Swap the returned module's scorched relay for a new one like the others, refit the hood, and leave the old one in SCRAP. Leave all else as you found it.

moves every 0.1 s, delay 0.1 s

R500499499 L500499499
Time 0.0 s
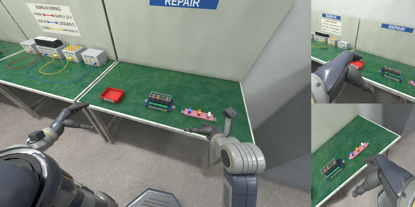C548 R543613316443559557582541539096t515488623i521606624m504606625r487607622l472604602e553634230 L426608329569553549535535413096t515512623i521394624m504394625r487393622l472396602e453634249 E511548

B503502499
B511506497
B522511494
B532517491
R499502504 B541522488
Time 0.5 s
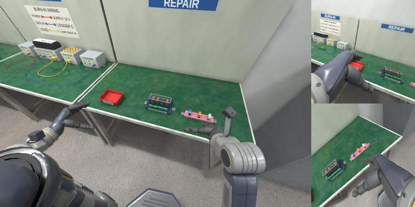C548 R543612316443559557582541539096t515488623i521606624m504606625r487607622l472604602e553635230 L425607330569553549535535413096t515512623i521394624m504394625r487393622l472396602e453635249 E511548

L499502503 B548525486
B552527485
B555529484
B555529483
B554528484
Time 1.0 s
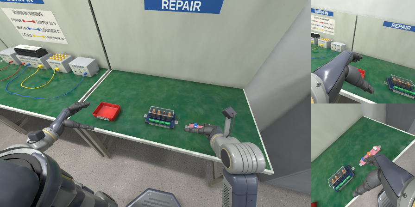C548 R543613316443560557582541539096t515488623i521606624m504606625r487607622l472604602e554634227 L426607329569553549535535413096t515512623i521394624m504394625r487393622l472396602e454634246 E511548

B550527485
B545524487
B537520489
B528515492
B518509495
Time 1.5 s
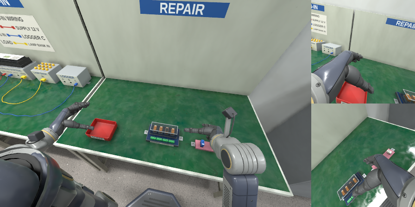C548 R543613315443560557582541539096t515488623i521606624m504606625r487607622l472604602e554634227 L426608328569553549535535413096t515512623i521394624m504394625r487393622l472396602e454634246 E511548

B507504498
R502499497
hold
hold
hold
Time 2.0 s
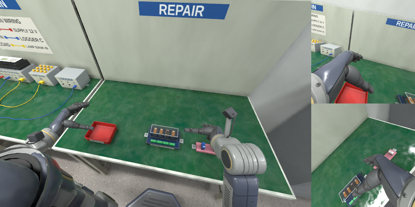C548 R543612316443559557582541539096t515488623i521606624m504606625r487607622l472604602e553634230 L425607329569553549535535413096t515512623i521394624m504394625r487393622l472396602e453634250 E511548

hold
hold
hold
hold
E494505
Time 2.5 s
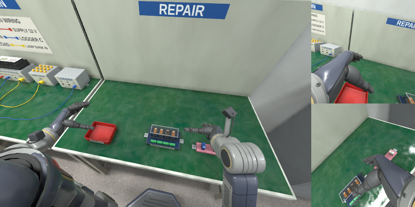C548 R543613316443560557582541539096t515488623i521606624m504606625r487607622l472604602e553634230 L426607329569553549535535413096t515512623i521394624m504394625r487393622l472396602e453634249 E511548

E477520
E460536
E456540
E469528
hold
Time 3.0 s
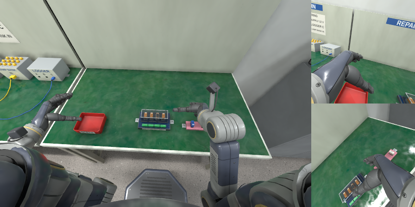C556 R529610323435560548576541551096t515488623i521606624m504606625r487607622l472604602e552632240 L411605319561553559548535419096t515512623i521394624m504394625r487393622l472396602e450632244 E502556

hold
hold
hold
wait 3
R498498500501499500500
R494495503502498501500
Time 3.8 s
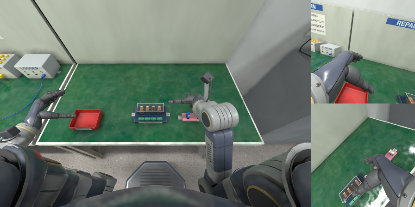C558 R526609325434559546574541553096t515488623i521606624m504606625r487607622l472604602e552631242 L408604316559553561550535421096t515512623i521394624m504394625r487393622l472396602e450631243 E500557

R488492505503496502500
R483488507505493502500
R479483509507491502500e499499516
R474479510508490503500e501499520
R472476510510488502500e501498523
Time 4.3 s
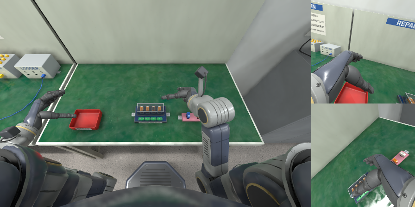C558 R517603329427553542565538566096t515488623i521606624m504606625r487607622l472604602e551631248 L408604316559553561550535421096t515512623i521394624m504394625r487393622l472396602e450631243 E500557

R469473509512486501500e502497526
R467472508512485500500e505495529
R467473506513485499500e509493530
R468475504513484497500e513491531
R470479502512484495500e516488532
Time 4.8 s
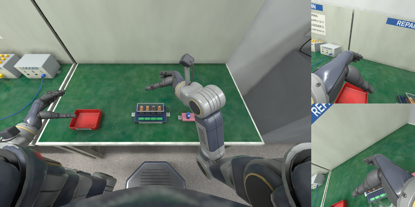C558 R498588334416545531544520588096t515488623i521606624m504606625r487607622l472604602e553628263 L408604316559553561551535421096t515512623i521394624m504394625r487393622l472396602e450631243 E500557

R472485500512484493500e521486530
R475493498511484491500e525485528
R480502497509485490500e528482525
R485511497507487488500e531481523
R490519498505488487500e532479519
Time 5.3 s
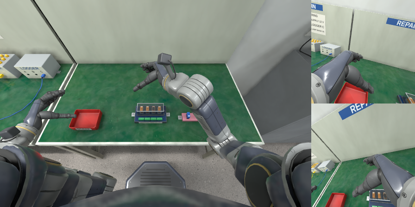C558 R484584333418555516517497599096t515488623i521606624m504606625r487607622l472604602e566620280 L408604316559553561551535421096t515512623i521394624m504394625r487393622l472396602e450631243 E500557

R496525499503490486500e533477515
R503530500501492486500e532477511
R508533500499493487500e531478508
R513534501497494488500e529479505
R516532501497496488500e526480503
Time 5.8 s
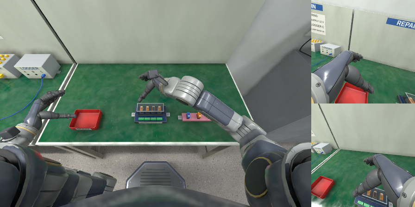C558 R485601333433574504498493600096t515488623i521606624m504606625r487607622l472604602e583608287 L408604316559553561551535421096t515512623i521394624m504394625r487393622l472396602e450631243 E500557

R517529500497497490500e522482501
R516525500497498492500e518484500
R514520499497499493500e513487500
R510514499498500495500e509491500
R506507500499500497500
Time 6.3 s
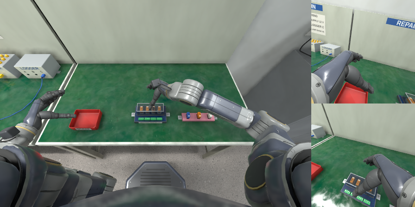C558 R493616333446584497493499600096t515488623i521606624m504606625r487607622l472604602e595599287 L408604316559553561550535421096t515512623i521394624m504394625r487393622l472396602e450631243 E500557

R502502499
hold
hold
R500499499
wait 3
R500499498
hold
hold
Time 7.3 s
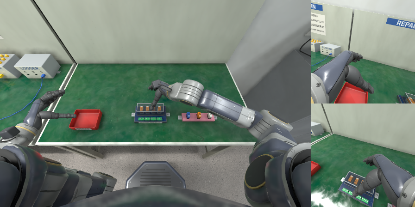C558 R494617333447585496493500600096t515488623i521606624m504606625r487607622l472604602e596598287 L408604316559553561550535421096t515512623i521394624m504394625r487393622l472396602e450631243 E500557

R501499499
hold
Lm500501500
Li498500500m500515500r500508501l500501501
Li496500500m500547485r500538496l502520507
Li495500500m501555465r502563471l505552498
Lm502541453r502553450l507562471
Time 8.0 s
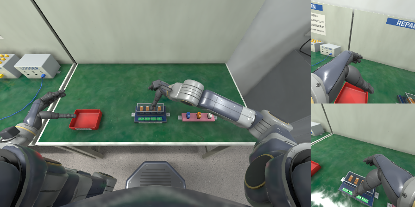C558 R494617333447585496493500600096t515488623i521606624m504606625r487607622l472604602e596598287 L408604316559553561550535421092t515512623i519394624m504415623r487407623l472401605e450631243 E500557

Li498500500m502517465r502526452l505541452
Lr501504473l502513464
Lm501501495l500500483
hold
L504502501499501501500t500492501i500508501m500500499r500500499l501499497
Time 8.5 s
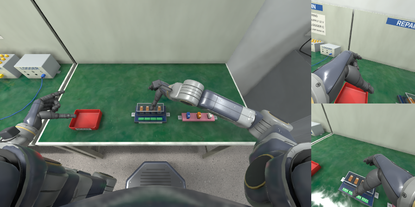C558 R494617333447585496493500600096t515488623i521606624m504606625r487607622l472604602e596598287 L408604316559553561550535421072t515512623i515395624m506456575r490460567l478462563e450631243 E500557

L511505503497503502500t500488501i500511501
L520510506495506503500t500487501i500509501
L529514509492509505500t500494500i500506500
L534517511490511506500
L536518512490511506500t500487501i500515501m500500498r500500498l500500498
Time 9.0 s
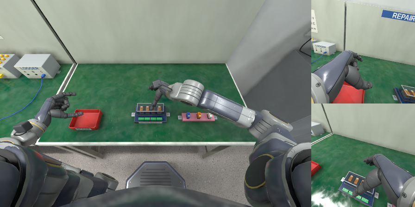C558 R494617333447585496493500600096t515488623i521606624m504606625r487607622l472604602e596598287 L417609319561560551541531414053t515499624i516406625m506456574r490460566l479461560e451631242 E500557

R500504499t500508501i500492501m500492500r500492500l500494503 L536519512490511506500t500498500i500502500m499500500r500500499l500500499
R500510499t500512501i500488501m500488500r500488500l500491505 L536518511490511506500m500500501r500500501
R500519499t500512501i500487501m500488500r500488500 L536518511490511506500m500500501r500500501l500500501
R500527499t500506501i500498500m500499500r500494500e501512487 L536519512490511506500
R499531499t501523500i500489501m500494500r500495500l501496502e500512486 L534518512490511506500
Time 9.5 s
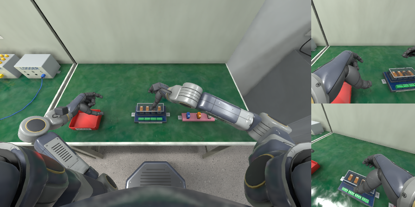C558 R494622333447585496493500600080t515499624i521594626m504595625r488595622l472597606e596601285 L437620325562575524519516403048t515496624i515411625m506456574r490460566l479461559e451631240 E500557

R499530499t500503500i500499500m500499500r500497500e499512487 L532516510491510506500
R498524499t501520499i500489500m500492500e498510489 L526513508493507504500
R499517499t499491499i500503499m500498500e498507493 L518509505495505503500
R499511499e499504496 L511505503497503502500
R499506499e500502498 L506503501499502501500
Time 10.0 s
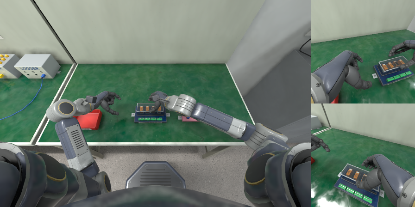C558 R494637333447585496493500600057t516516625i521585626m504589625r488591622l473591608e595606278 L452629329556582502502501400048t515497624i516410625m506456574r490460566l479461560e445631242 E500557

Re500501499
hold
hold
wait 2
L500499498
hold
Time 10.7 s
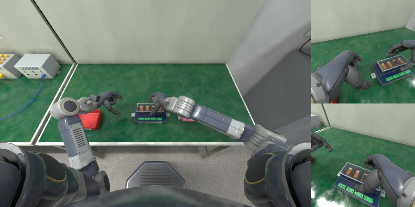C558 R493638333447585496493500600071t514504624i521590625m504590625r488591622l473591608e595607278 L454630330556583500500500400048t515497624i516410625m506456574r490460566l479461560e445631243 E500557

L500499499
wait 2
R500504499t501500500i500499500m500499500r500499500l499500500
R499508499t501503500i500496500m500496500r500496500l500498501
R499510499t501511500i500495500m500497500
R500509499t500503500i500497500m500498500l500499500
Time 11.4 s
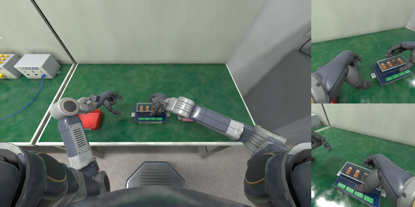C558 R493640333447585496493500600070t515504624i521589625m504589625r488590622l473590609e594608277 L454630329556583500500500400048t515497624i516410625m506456574r490460566l479461560e445631243 E500557

R500505499
hold
hold
Rt500504500i500496500m500496500r500496500l500495500
R500500499t500505500i500495500m500495500r500495500
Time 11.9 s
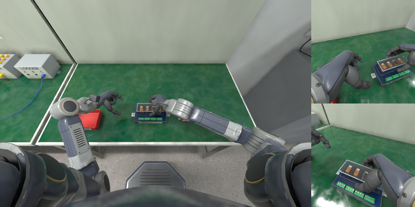C558 R493643333447585496493500600064t515508624i521586625m504587625r488587622l473589609e594609276 L454630329556583500500500400048t515497624i516410625m506456574r490460566l479461560e445631243 E500557

Rt500505500i500495500m500495500r500495500l500495500
Rt500504500i500495500m500495500r500495500l500495500
Rt500504500i500495500m500495500r500495500l500495500
Rt500504500i500495500m500495500r500495500l500495500
Rt500499500i500501500m500495500r500495500l500495500
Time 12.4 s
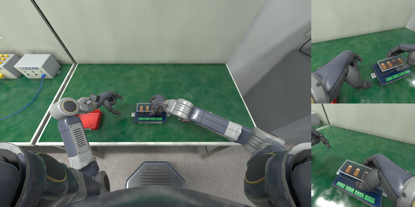C558 R493643333447585496493500600050t515514624i521579625m504579625r488579622l473579609e594609276 L454630329556583500500500400048t515497624i516410625m506456574r490460566l479461560e445631243 E500557

Rt500507500i500497500m500498500r500495500
Rt501524496i500488498m500495498r500497499
Rt503539489i499480496m500491497r500495499
Rt504542486i499478495m500489497r500494499
R500499499t504542485i499476494m500486496l500497500
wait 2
Rt504542485
R500498499
R500495499
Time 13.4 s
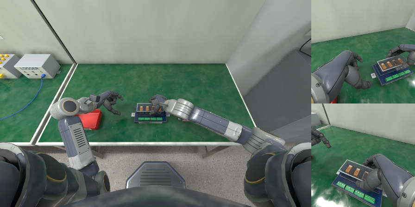C558 R493643333447585496493500600046t515517624i520578625m504577625r487576622l472575609e594609276 L454630329556583500500500400048t515497624i516410625m506456574r490460566l479461560e445631243 E500557

R500490499
R500485499e503495506
R501484498e503493507
R500482498500500500500e502493508
R502476501t501542485m501487497r501494499l500498500e503491510
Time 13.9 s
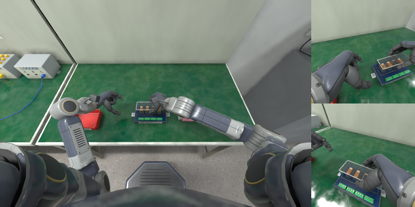C558 R493638333447585496493500600046t517517624i520578625m503576625r487575622l472574609e595607278 L454630329556583500500500400048t515497624i516410625m506456574r490460566l479461560e445631243 E500557

R512472506e510485508
R523472511e518480503 L501499499t500495500i500505500
R535484517e525480493 L509499499t500487500i500513500
R544497522t499542485l501498500e528481484 L519500500500500501500
R548503524e526481482 L530500502t500495500i500505500
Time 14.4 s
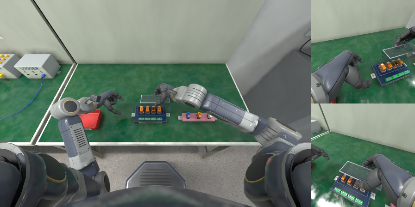C558 R503625338447585496493500600046t517517624i520578625m504576625r488575622l472573609e602599280 L456630329556583500500500400041t515492624i515416625m506456574r490460566l479461560e445631242 E500557

R547503524e523481483 L539499503500500501500t501479497i502520497m500500498r500500498l500500498
R547503524e519481486 L543500503500500502500t500498500i500502500m500501500r500499500l501500500
R546504524e516483488 L544500503t500495499i500506499m500501500r500499500
R543509522e510490490 L544501503500499501500t499508501i498491501m500500501r500500501l500500501
R537517519e505498492 L542504503500499502500
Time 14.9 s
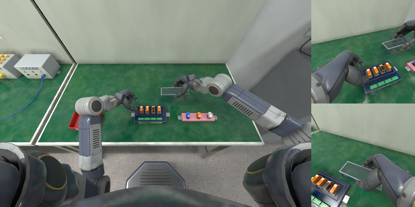C558 R529628351447585496493500600046t517516624i520577625m504576625r488575622l473573609e613588271 L476630331553585499500500400020t515478624i516429625m506457574r490459566l479461559e445631241 E500557

R524528512e499507494 L535510502
R511534505e494514496 L528515501
R503530501t498542485i501476494l500498500e494513498 L518515500501500500500
R500521499 L510512499
R499511499 L504508498
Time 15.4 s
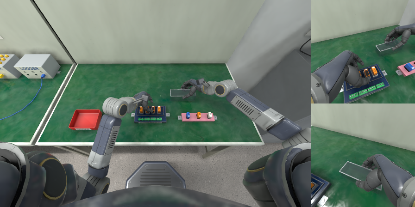C558 R541642358447585496493500600046t516516624i520577625m504576625r488575622l473573609e613592268 L494636333551586500500500400028t515483624i515424625m506457574r490460566l478461560e443631242 E500557

R499505499 L501504499
hold
hold
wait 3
R498499499
L498499499
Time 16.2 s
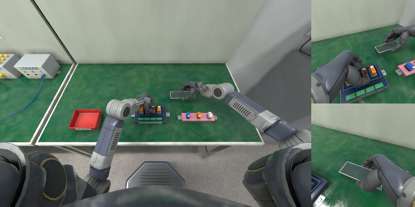C558 R541646358447585496493500600046t515516624i521577625m504576625r488575622l472574609e612593268 L495638333552586500500500400028t515483624i515424625m506457574r490460566l478461560e444631241 E500557

hold
hold
hold
R499500499501500500500 L500505499
R499501499502500501500 L500511498t500497500i500503500
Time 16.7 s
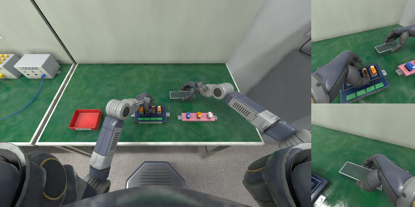C558 R540646358447585496493500600046t515516624i521577625m504576625r488575622l472574609e612593268 L495638333552586500500500400028t515483624i515424625m506457574r490460566l478461560e444631241 E500557

R499501498502500501500 L499512498t501490499i501508499m500500499r500500499l500500499
R500501499502500501500t500533491i500483497m500491498r500495499l500498500 L499511499t500496500i500503500m500499500r499500500l501500500
R499501499t499512498i500494499m500497499r500498500l500499500 Lt500496500i500504500m500500501r499500500
Rt500499500i500501500m500501500r500501500l500501500 L499502500t500498501i500503501m500500501r500500501
Rt500498500i500502500m500502500r500502500l500502500 Lt500497500r501500500
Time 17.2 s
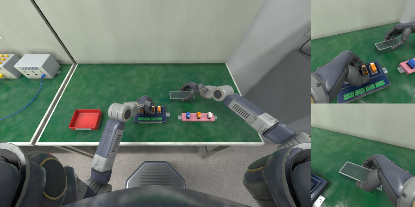C558 R540646358445584499493496600047t515515624i521577625m504577625r488576622l472574609e611595266 L495644333552586500500500400019t515477624i515429625m506456574r489460566l479461560e446631237 E500557

R500498499t499498500i500503500m500503500r500504500l500504500 Lt500496500i500505500
R500489499t499497500i500504500m500504500r500505500l500505500 Lt500495500i500506500
R500478499t500489499i500512500m500511500r500511500l500514499 Li500501500
R500466498500499499500i500512500m500511500r500512500e509482504 Lt500491498i501510498m500500499
R501459496500496498500t500493500i500506500e511476505 Lt502476492i504525491m500500497r500500497l500500498
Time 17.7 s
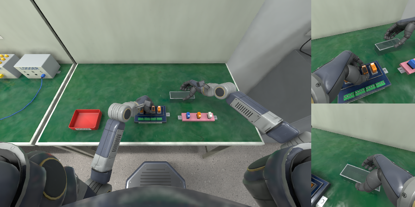C558 R540640357446584499493497600065t515507624i521587625m504586625r488585622l472586609e613594266 L495644333551586500500500400014t515473625i515432626m506457574r490460566l479461560e446631237 E500557

R503470491500491496500e509480503 Lt504463483i506538481
R506485486501487495500e507486499 Lt505462481i507540479m500500497r500500497l501500497
R508493484501485494500t500501500 Lt505461481i507541479m500500497r500500497
R508495484501485493500 Lm500500497l501500497
R507496484501485493500 Lm500500497r499500497
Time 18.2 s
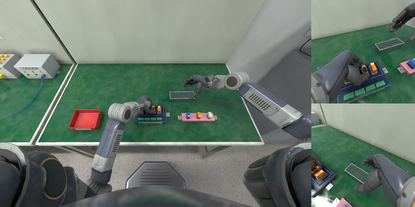C558 R544629351455589489472497596073t515503624i521590625m504591625r488591622l472590608e617584266 L495644333551586500500500400010t515471624i515434625m506456570r491460562l480461556e446631237 E500557

R506496485501485494500 Lm500500497r499500497l500500498
R505497488501488495500 Lm500500497l500500498
R504498491500492496500 Lm500500497r500499497l500500498
R502498495
R500499498 Lm500499498l500499498
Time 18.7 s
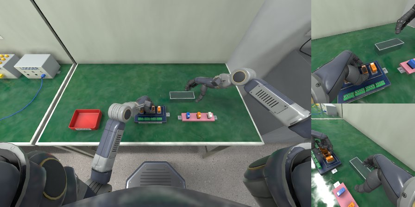C558 R548628345467593482452500588073t515503624i521590625m504591625r488591622l472590608e619581265 L495644333552586500500500400011t515471624i515434625m506456565r490460558l479461553e446631237 E500557

hold
Lm500499498r500499499l500499499
hold
Rt500499500i499502500m500494499r500498500
Rt500494501i497508501m500475490r500482496l501495502 Lr499498499l500499500
Rt500488500i496512500m501460473r501458480l503472500
Rt501487499i496512498m502463457r502454455l507450479
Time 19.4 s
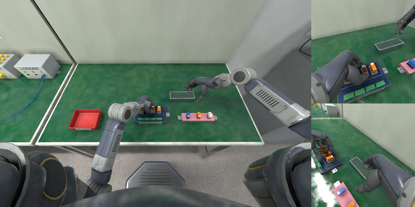C558 R548628345467593482452500588071t515499625i519597626m504573619r488579620l473587610e619581265 L495644333552586500500500400011t515471624i515434625m507455563r490458556l478459551e446631237 E500557

Rr502471452l506457455
Rt500496499m501493478r501491470l502481454
Rm501498493r501499491l500498475
Rm501499495r500500498l500502491
R499499499501499500500t500504501i499496501r500500496 L499498499
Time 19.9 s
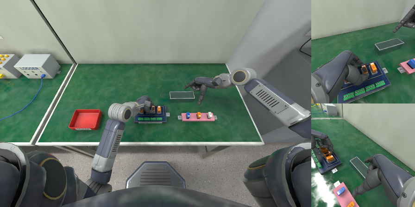C558 R548628345467593482452500588072t515488623i516606624m506544577r490540570l479538563e619581265 L495644333552586500500500400011t515471624i515434625m507455562r490457556l478458551e446631237 E500557

R500500497502494500500t500511501i499489501m500500498l500501498 L499495499
R501500496502488500500t500511501i500489501l500500499 L499491499
R502501494503480500500t500513500i500487500e496504507 L499487499
R503501491505474500500t500512500i500487500e495504510 L498483499
R503502490506472500500t500512500i500487500e493505512 L498485498
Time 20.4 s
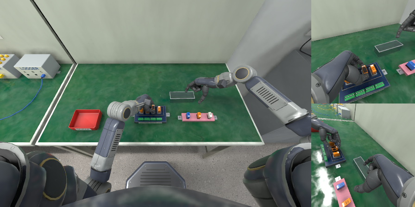C558 R549629343471593479433496574049t515503624i515590625m506543574r490540566l478539560e618583266 L495640333551586501500500400011t515470624i515433625m507455562r490457556l478458551e445631239 E500557

R503502491506471501500t500513500i500489500e492504515 L498480499
R503502492505471501500t500511500i500490500m500500499r500501499l500500499e492501517 L489476499
R503502492506471500500t500501500i500497500m500501500l501500500e492499519 L477475498
R503502490506471500500t500498500i500499500m500500501e492497519 L464484496499501499500
R503502490506471500500t501514497i502485497m500500499r500500499l500500499e492496519 L455495495500501498500
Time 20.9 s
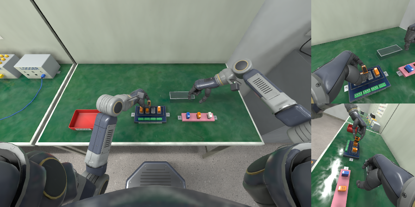C558 R552630338483596477404489527029t515516624i515576625m506544574r490541566l479539559e614584273 L488629332552586500500500400011t515470624i515433625m507455562r490457556l478458551e442631245 E500557

R503502490506471500500t500502500i500501500m500499500r500500501l500500501e491496519 L451501495500500498500
R503502490505471500500l500500501e491494519 L451502495
R504502491505471500500i499508501m500500501r500500501l500500501e491493518 L452501496500500499500
R504502491506471500500e492492516 L455501496
R504502490506471500500 L464500497
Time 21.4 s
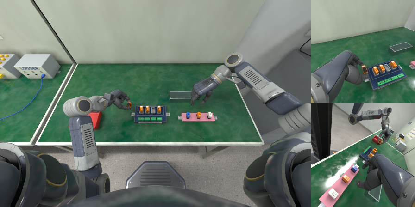C558 R554632333494598481405489471027t515517624i515576625m506543574r490540566l478539560e610582283 L462629330554584500500500400011t515470624i515433625m507455562r490457556l478458551e445631241 E500557

R504502489505471500500 L475500497
R504502489505471500500 L487500498
R504502490506472500500e495491511 L496500499500500500500
R504502490506472500500e498481511
R504503490505471501500e498480510
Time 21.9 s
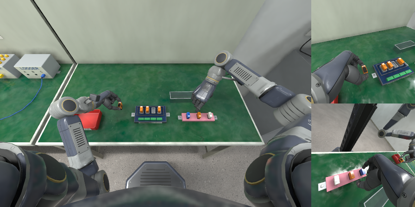C558 R557633328502600491435495424028t515517624i515576625m506543575r490540566l478539560e607578289 L453629329554584500500500400011t515470624i515433625m507455562r490457556l478458551e444631243 E500557

R503505491504471501500e496480511
R503507492504472501500e495486510
R502510495503473502500e493494509
R501512497502476502500e491500509
R501511498501482502500e492501508
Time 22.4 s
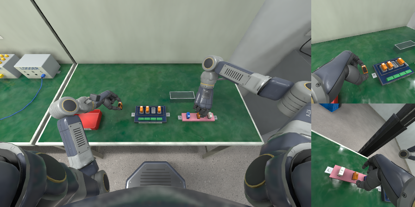C558 R559638325501600500484500401028t515517624i515576625m506543575r490540566l478539560e605570295 L453629329554584500500500400011t515470624i515433625m507455562r490457556l478458551e444631243 E500557

R500508499500488501500e494502505
R500504499500494500500
R500501499500497500500
R500500499
hold
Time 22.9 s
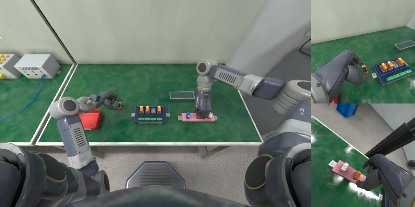C558 R559641325500600500501500400028t515517624i515576625m506543575r490540566l478539560e602571297 L453629329554584500500500400011t515470624i515433625m507455562r490457556l478458551e444631243 E500557

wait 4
R501499499
hold
hold
hold
R499505499
R499511499t500503500i500498500
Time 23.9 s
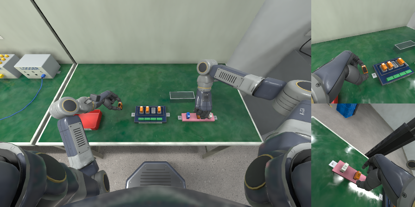C558 R560641325500600500500500400028t515517624i515576625m506543575r490540566l478539560e602571297 L453629329554584500500500400011t515470624i515433625m507455562r490457556l478458551e444631243 E500557

R500514499t501510498i501492499m500500499r500500499l501500499
R500513500t500502500i500498500m500501500l501500500
R500507500t501511498i501490498m500500499r500500499l500500499
Rt499497501i499503501m500500501r500499500l500499500
Rr500500501l500500501
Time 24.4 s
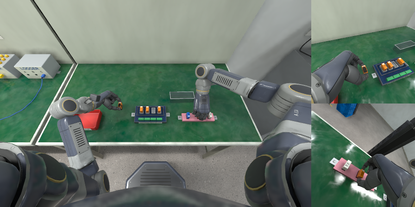C558 R560647325500600500500500400019t516523624i516570625m506544574r490540566l479539560e601574297 L453629329554584500500500400011t515470624i515433625m507455562r490457556l478458551e444631243 E500557

Rt500502500i500498500m500501500r500500501l501500500
Rt501520495i502480495m500500497r500501498l500501498
Rt500503500i500497500m500500499r500500499l500500499
Rt500501500i499500500m500500501
Rt501515496i502486496m500500499r500500499l500500499
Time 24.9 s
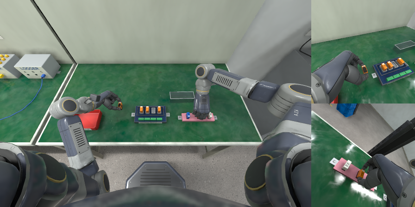C558 R560647325500600500500500400013t515527624i516567625m506544573r490540565l479539558e601574297 L453629329554584500500500400011t515470624i515433625m507455562r490457556l478458551e444631243 E500557

Rt503529490i504473490m500500497r500500497l501500497
Rt503533486i505468486
Rt503532487m500500497r500500497l501501497
Rt503533487i505467486m500500497r500500497
Rm500500497l500501498
